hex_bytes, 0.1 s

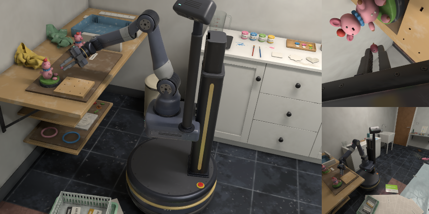R -469 971 1720, -74 40 -54, 49 87 -3, 15. Base. Camera 1095, 3 57 82, 100 -5 0

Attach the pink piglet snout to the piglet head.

82D7EB7E189F7E376EE58800800800
